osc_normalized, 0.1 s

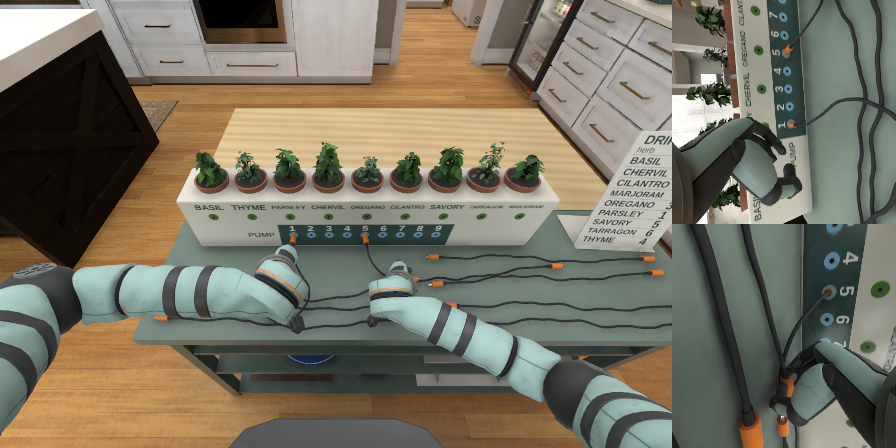R 471 -184 781, 11 -63 -77, 99 17 0, 0, tips 15 32 88, 15 50 90, 5 37 54. L 444 134 897, 29 57 -77, -89 45 0, 8, tips 14 -25 90, 15 -54 91, 5 -37 62. Base. Head 0 45. Camera 116 1 1412, 65 0 -76, 0 -100 0

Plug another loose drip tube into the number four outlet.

[0.001, -0.006, 0.047, 0.008, 0.001, 0.042, 1.00, 0.000, 0.000, 0.000, 0.000, 0.000, 0.000, 0.000, 0.000, 0.000, 0.000, 0.000, 0.000, 0.000, 0.000, 0.000, 0.81, 0.000, 0.000, 0.000, 0.000, 0.000, 0.000, 0.000, 0.000, 0.000, 0.000, 0.000, 0.000, 0.000, 0.000]
